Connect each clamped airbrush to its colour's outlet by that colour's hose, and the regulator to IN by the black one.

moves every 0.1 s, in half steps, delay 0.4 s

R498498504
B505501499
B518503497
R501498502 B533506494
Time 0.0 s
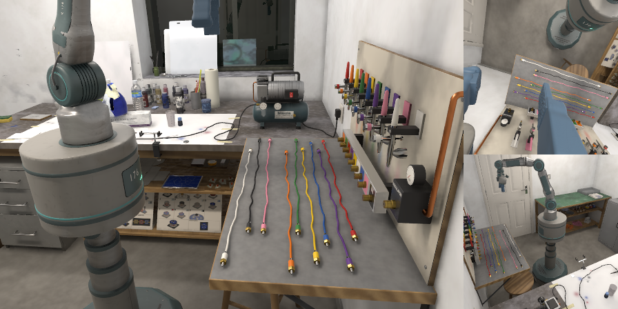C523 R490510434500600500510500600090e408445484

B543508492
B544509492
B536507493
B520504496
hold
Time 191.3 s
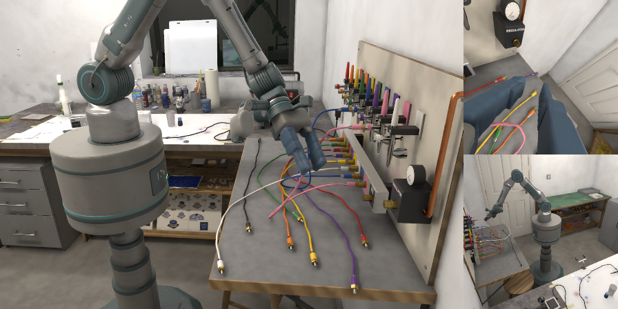C523 R540583412528563427412485454029e465465481

R528562474499508498500
R532562484
R533562492499502498500
R531558496499502498500
R528550499
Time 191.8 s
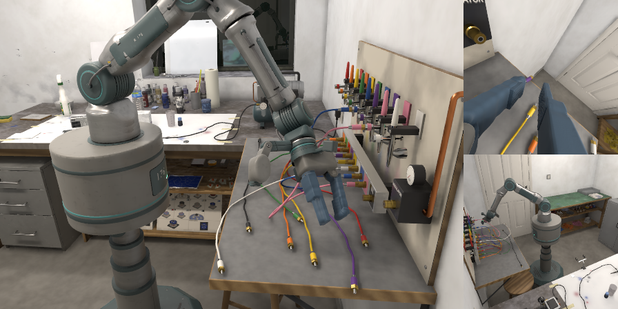C523 R546602394516564425405488470029e480484467

R519534500500502500500
R508514502
hold
hold
hold
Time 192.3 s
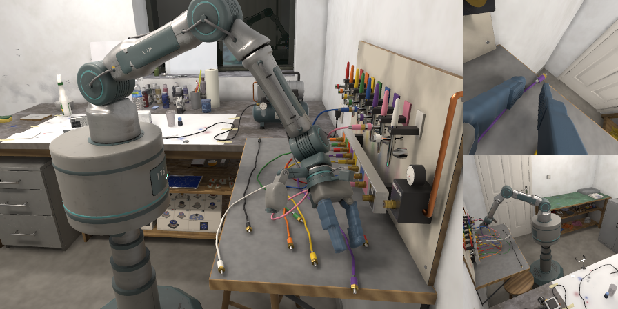C523 R554618391514564424405488472029e489501464

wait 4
R503506491
R507516478
R508524473
R507522478
R502520489
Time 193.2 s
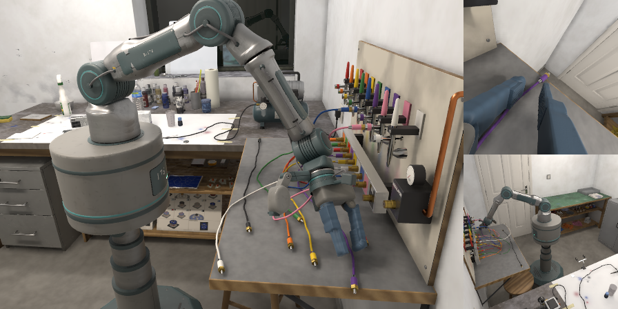C523 R555619391514564424405488472029e490504464

R501514497500498500488
R505508504497498507500
R511504505495500518472
R513502506492500524500
R516504506492500524500
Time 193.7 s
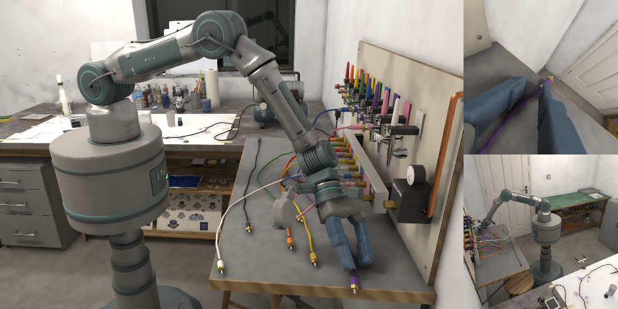C523 R557625386514564424405488473029e491511461

R513504506494498516500
R509502503499498506500
R504502502
hold
hold
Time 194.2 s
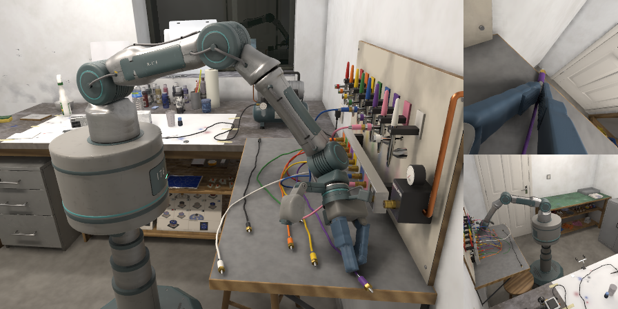C523 R559625386504562421407472474003e494518463

hold
R500494522
R498488544
R491488566
R486492574
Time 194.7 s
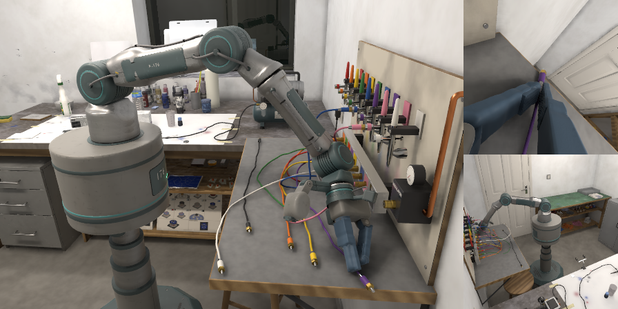C523 R560625387502561421409469474003e495519464

R486498566
R489498553500500500521
R494498530
R496498512
hold
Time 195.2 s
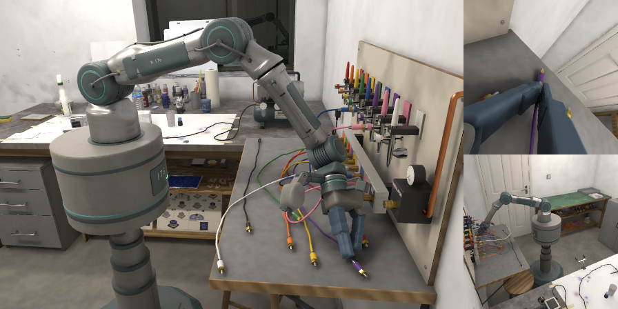C523 R559625398504561421408470473003e496514470

hold
hold
hold
hold
R497500499
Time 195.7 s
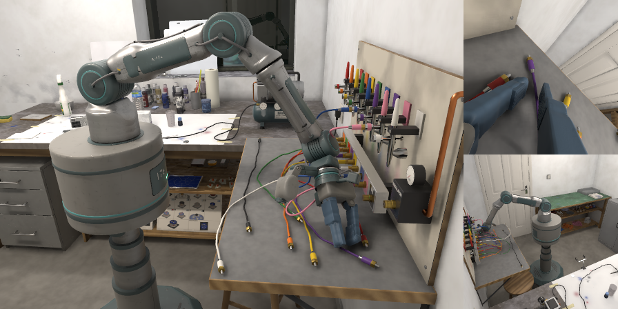C523 R558624405504561421408471473024e496511474

R491492501
R487480502
R485470503
R488468503
R492478503
R496490501
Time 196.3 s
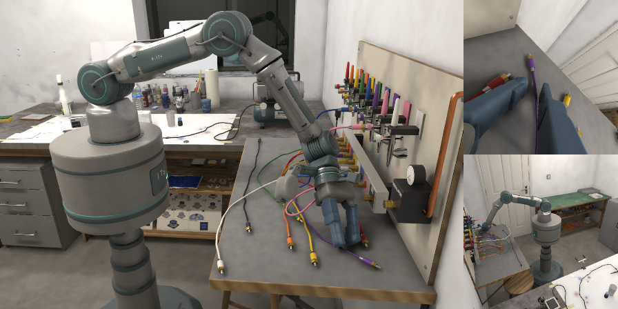C523 R557623405504561421408470473024e496511474

hold
hold
R491468501499502503497
R486436500498502504500
R478402500498500504500
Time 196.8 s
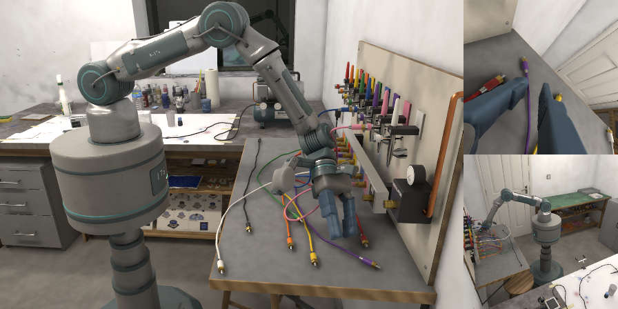C523 R555619405504561421408470473024e494505474

R467388498497502507500
R443390494498504504500
R418412492497506502500
R394450491497508499500
R380486493498510497500
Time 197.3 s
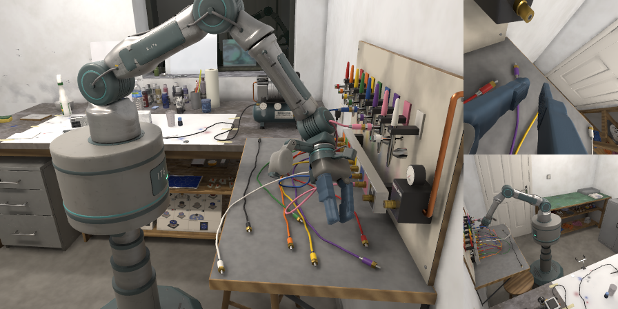C523 R552605405502561420409468473021e491497475

R370506492498512494500
R369510493498512494500
R369514493497514492500
R372520491498514489500
R375532489497516488500
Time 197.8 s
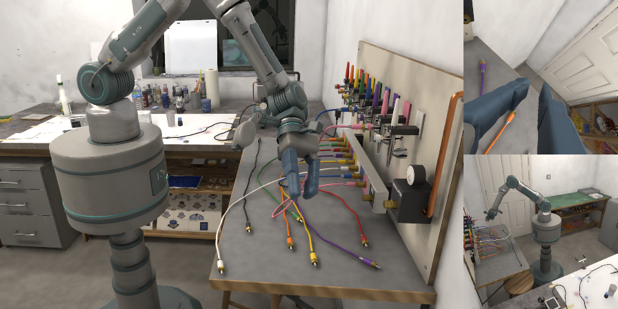C523 R528591402497559419408468480021e477477475

R384542488497518485500
R405556491497516485500
R432564495496514486500
R464568504497510492500
R489564509499506496500
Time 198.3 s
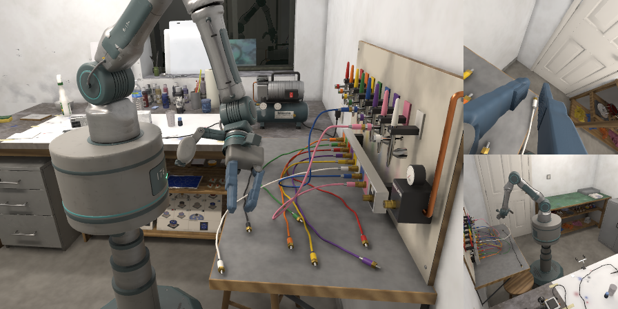C523 R495597399494558419403477491021e468471469

R505556511
R508546512
R505526508
R501508504
hold
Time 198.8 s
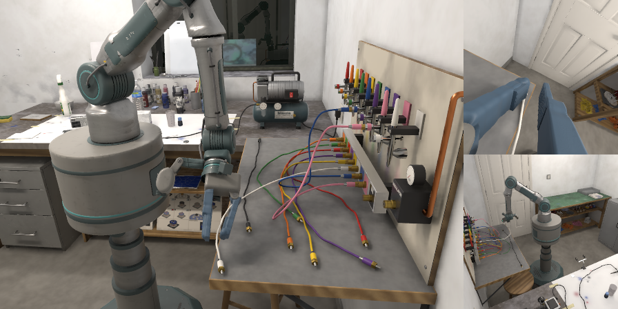C523 R484614399492557418401486500021e474482460

hold
R504506481500494500500
R508514461498490501500
R505522453498488501500
R505522463500490500500
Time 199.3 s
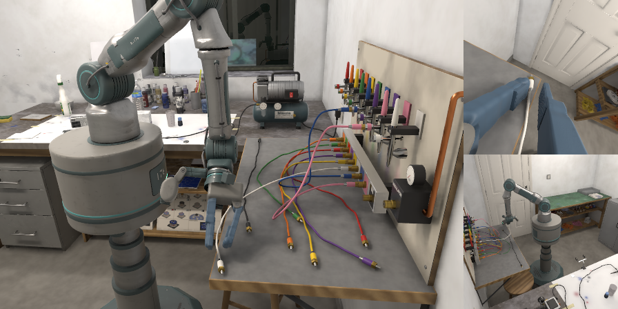C523 R485619400492557418401486500021e478488460

R503522479500494500500
R500520493499496503488
R501512502498498508500
R498510504500500514500
R495510503500500512500
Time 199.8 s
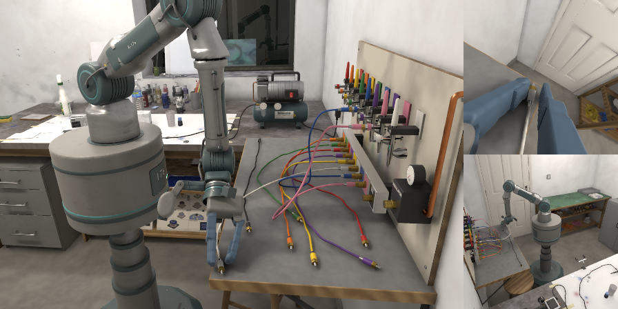C523 R487624391498557418401485493021e477492452

hold
R495510503501500502496
hold
hold
R499478503501498502500
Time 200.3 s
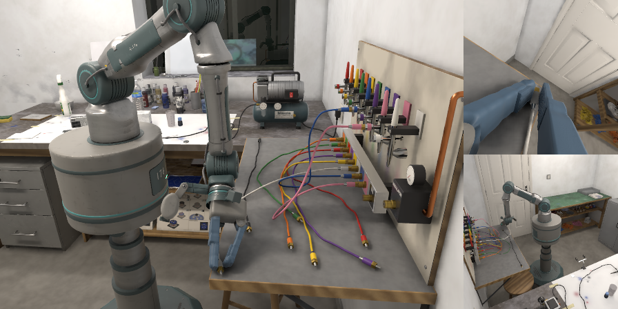C523 R488625390495555417403479491012e478495452

R508444504501494502500
R532404508499482503500
R555386514498470504500
R571380520498462504500
R578384523498458504500
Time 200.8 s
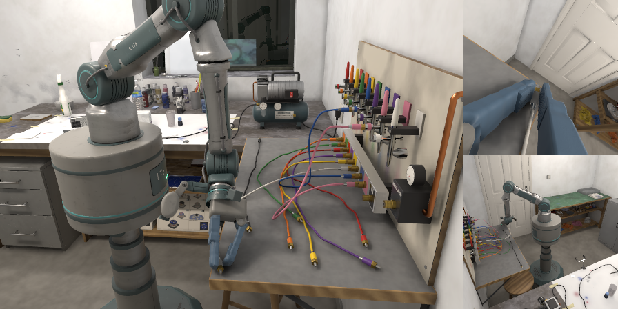C523 R488624390495556417403478491012e478494452

R586392532496452505500
R591402543495446503500
R597416553495444503500
R597428560495442503500
R601436566495442503500
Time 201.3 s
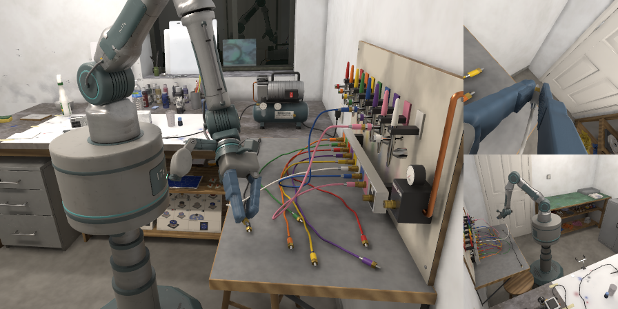C523 R505594394518555419411474462012e465471463

R599440567495440503500
R598440569494440502500
R599442567494442502500
R605454553496450501500
R609468534496460501500
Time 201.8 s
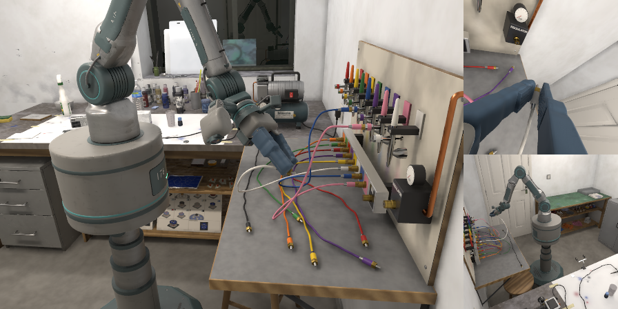C523 R530575409554553435442468426012e454459474

R595486514497474499500
R573496502499488498500
R553500496501496497500
R539498498
R522498500
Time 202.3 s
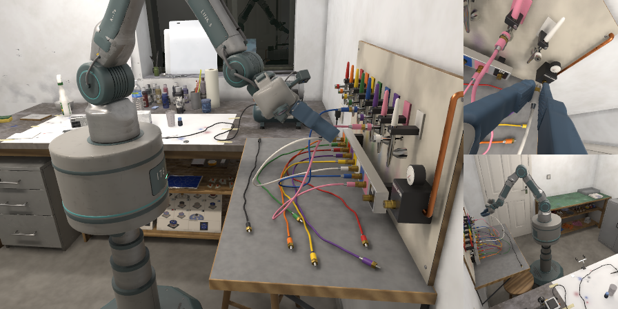C523 R557564422575552460479462410012e452457476

hold
hold
hold
R501498502501498502500
R508498502501494504500
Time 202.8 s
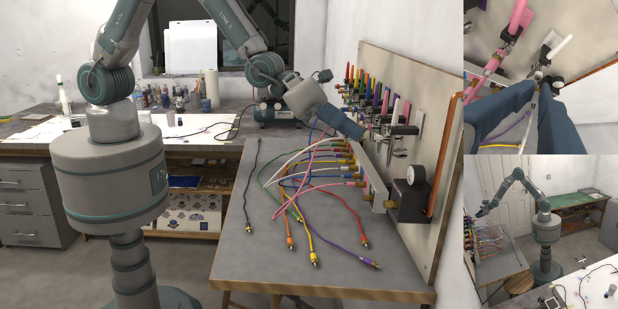C523 R568564421577552463481462409012e459461474

R513496501
R512496500
R510496501
R508496502
R508496502
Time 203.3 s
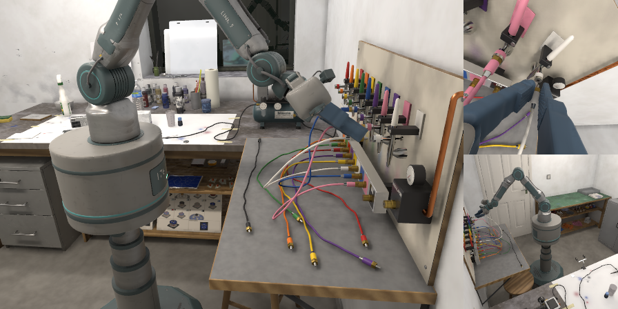C523 R570564421577553465484462409012e459462474

R508496502
R510496501
hold
hold
R503496501499500498516
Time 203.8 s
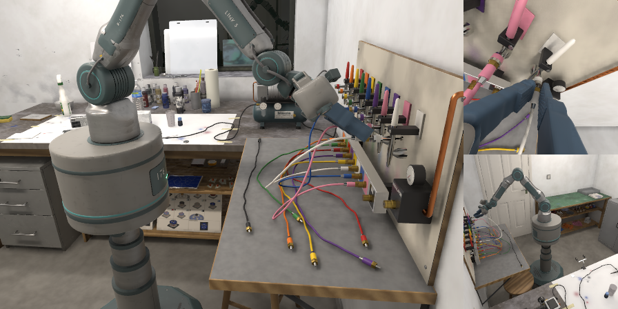C523 R572564420577553465485462409012e460463473

R499496503
R498498501
R497498499
R495496496
R495494496
hold
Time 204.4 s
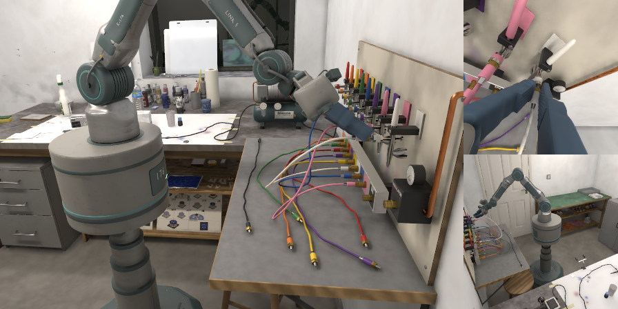C523 R572564420577554465485462409015e460463474

R497498502
hold
hold
hold
hold
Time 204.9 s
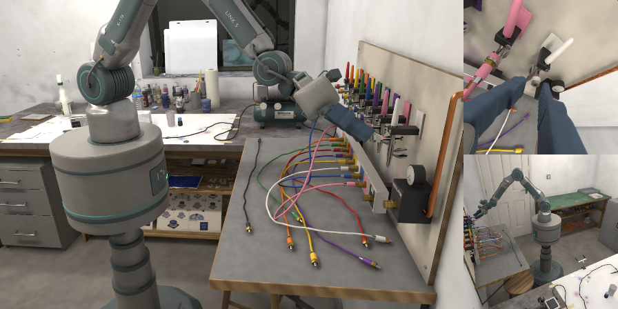C523 R572564419577553465485462409028e460463473

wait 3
R471496500503502498500
R445504496506506498492
R438534490512512497500
R456572488516516495500
R485606488517516496500
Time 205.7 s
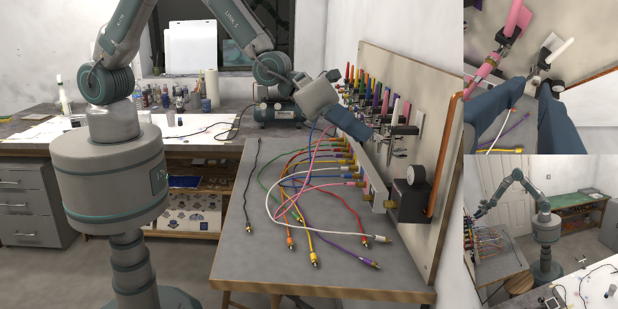C523 R572564419577553465485462409028e460463473

R509616489516516495500
R519616490514516496500
R521610491513514494500
R522590493509512496500
R524574496508508497500
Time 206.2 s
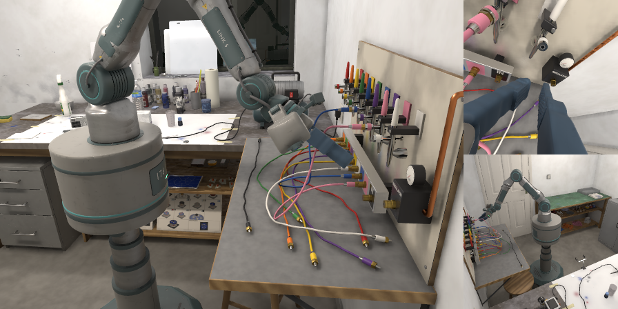C523 R562581416575555463473475407020e462466469

R529558497503504498500
R534552497
R534544497
R528536499
R516518499
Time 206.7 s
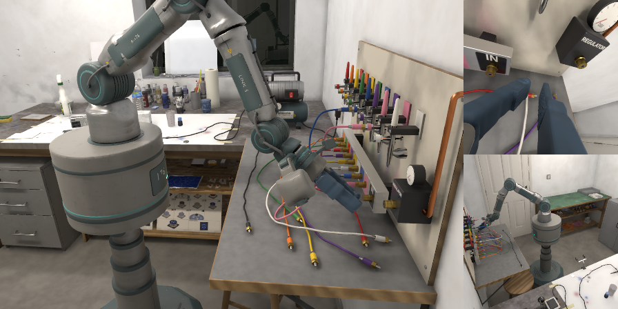C523 R569606414573556461463485409020e478485462

hold
hold
hold
hold
R512506497497498502500
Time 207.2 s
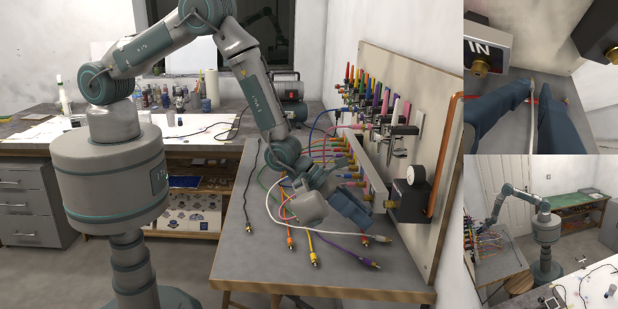C523 R576616413573556460462485409020e485497460

R528516491494494506500
R538524489491492508503
R539522486490492507500
R529522490493494504500
R518520495495496503500
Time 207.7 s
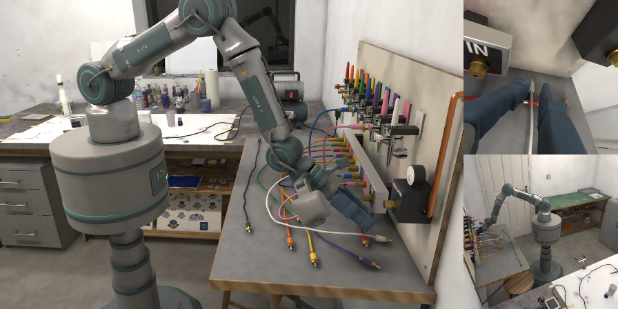C523 R577617412573556460463483409020e485498460

R507518500
R501518502498498501486
R498510501
R497514499500500500500
hold
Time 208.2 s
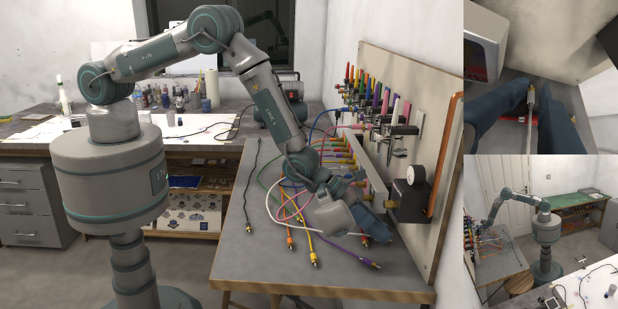C523 R586623409572558461470476408023e489507459

hold
hold
R476486504498500501497
R451464509496498501497
R426432518491494497497
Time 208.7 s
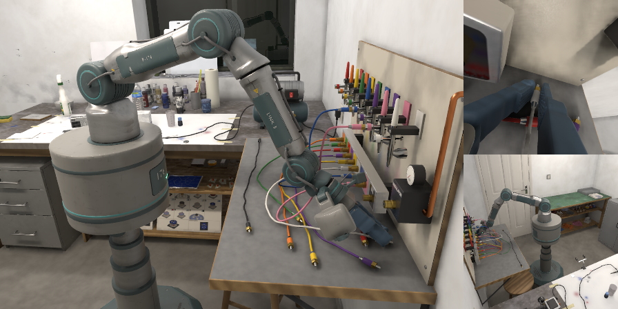C523 R586625410573557462470476408012e490510458

R408416527487490494504
R401410532486488493500
R406408528486488493500
R429394527486488493500
R455378527486488493500
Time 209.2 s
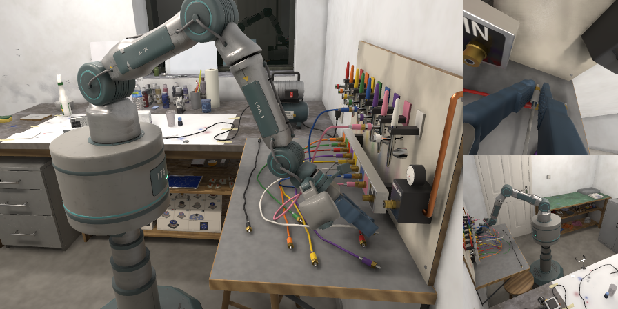C523 R575617412574555462472473408012e486501459

R477368527488488493500
R489366524488488493500
R503370522488488493500
R517384518488490493500
R533426510
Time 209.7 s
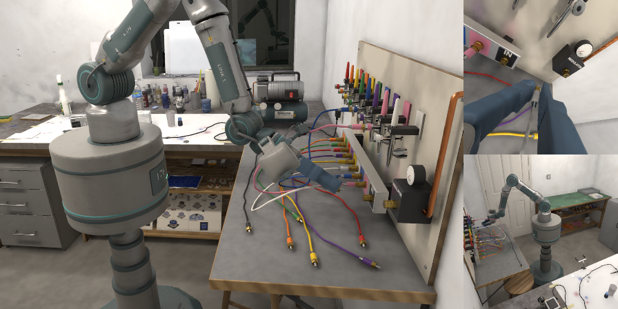C523 R557590419581546463480462410012e470477462

R548470500499496498500
R549494494
R537498495499500498500
R517494501
hold
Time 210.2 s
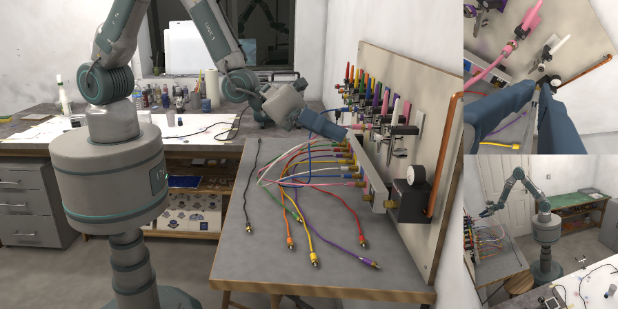C523 R561564422585539466485456411012e457461471

R499494503
hold
hold
hold
hold
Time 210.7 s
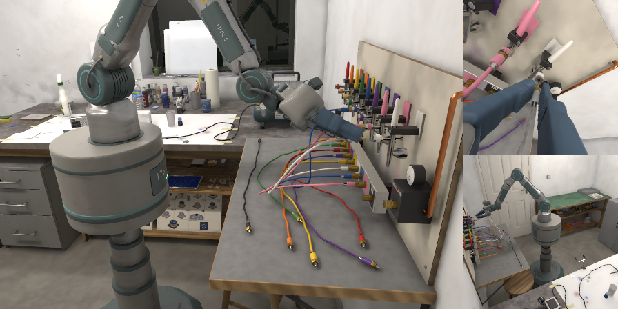C523 R568564421586539466485456411012e460464471

hold
R499496503
R506496501
R511496502
R513496501
R510496501
R509496499
R508496502
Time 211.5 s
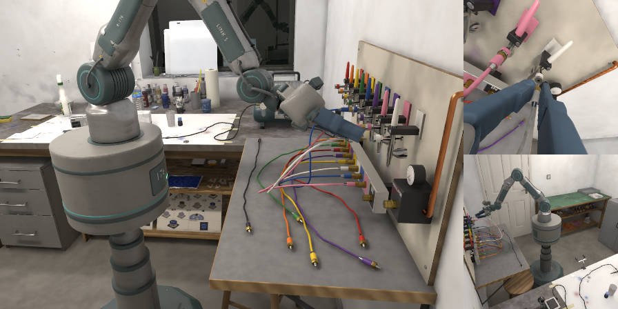C523 R569564421586539466485456411012e461464471

R508496502
R510496501
hold
hold
R510496501499500498490
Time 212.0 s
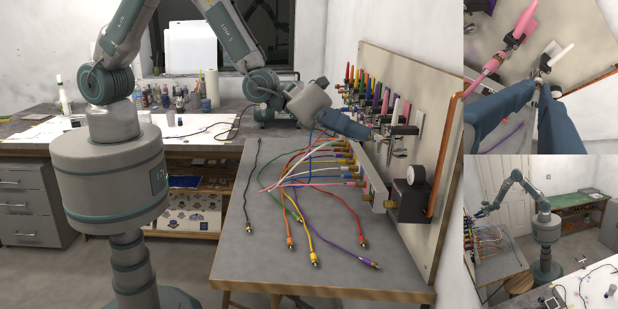C523 R572564421586539466485456411012e462465471

hold
R514496500
R522496500
R528494499
R534494497
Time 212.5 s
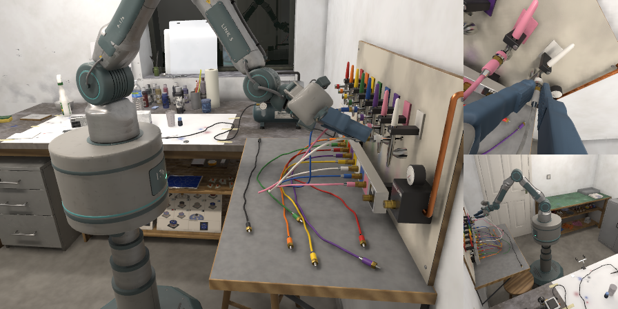C523 R572564421586540466485456411012e462465471

R537492497
R538492496
R538492496
R532494498
R521494498
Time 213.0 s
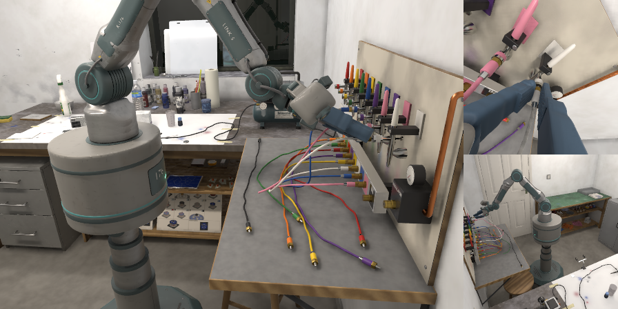C523 R573564421585541466486456411011e463466471

R510494501498498494505
R499494503
R491496504
R491496504
hold
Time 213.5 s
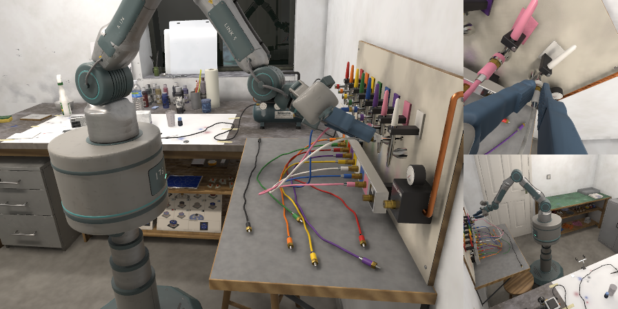C523 R574564421585541466486456411011e464466471

hold
hold
hold
R497496502
hold
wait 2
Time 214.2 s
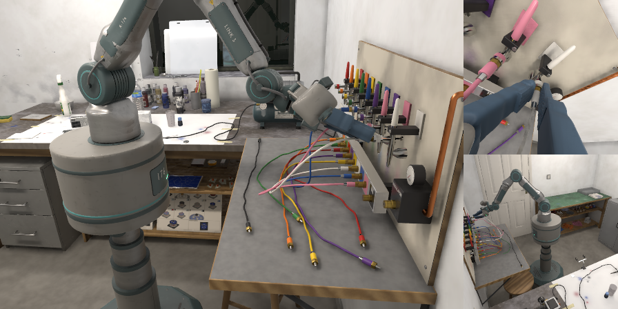C523 R574564421586539467486456411012e463466471

R498496501
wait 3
R498498501500500500510
R498498501500500500509
hold
R498496504
R493490504
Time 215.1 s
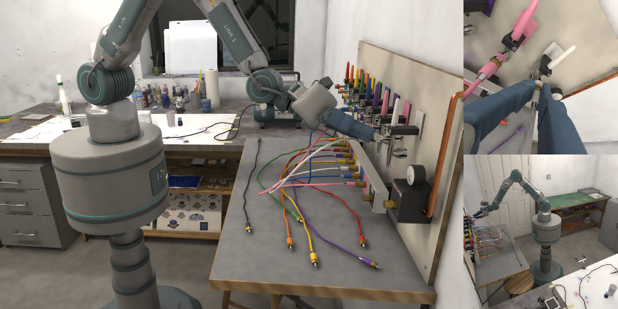C523 R574564421586539467486456411012e463466470

R476472504500502500500
R452456500500508500500
R420454498504520499497
R399468492509536499500
R399486481512548500500
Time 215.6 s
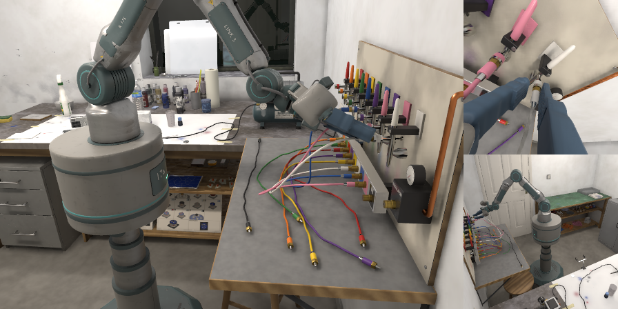C523 R574564420586539467486456411022e463466471

R411504470512554500500
R431518461512558500500
R444526455512560497500
R453532454512560497500
R455536453511560495500
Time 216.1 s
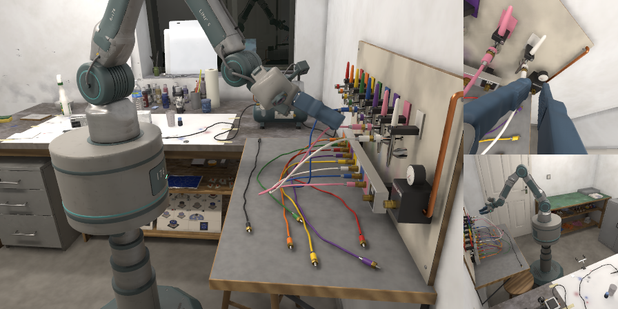C523 R554555418577540450465461415019e450455478

R457542456512560492500
R463554462512558492500
R476576470509558492500
R488598479506556491500
R504620492506550491500
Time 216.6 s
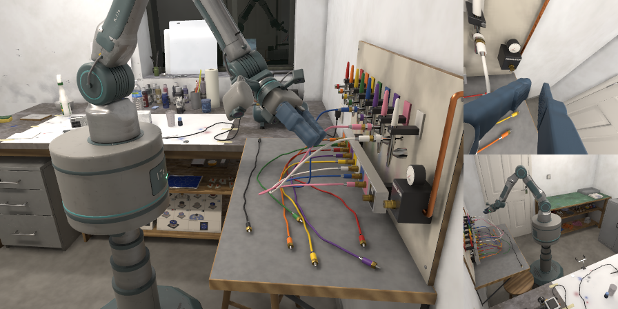C523 R539562406545546423426471439019e456458479

R515624505504540492500
R515618512503530493500
R512602514501522494500
R506586513502514496500
R504574514502508499500
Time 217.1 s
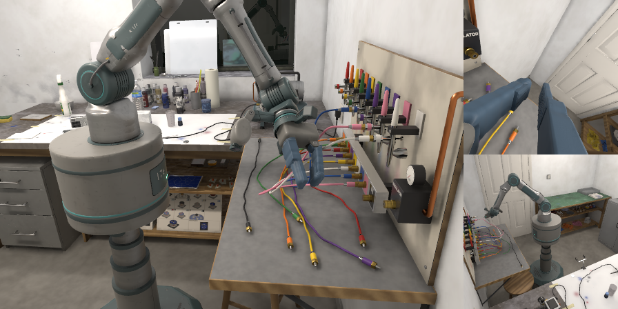C523 R535585399507550414404482481019e476476475

R502564513502504499500
R502552513
R500528507500502500500
hold
hold
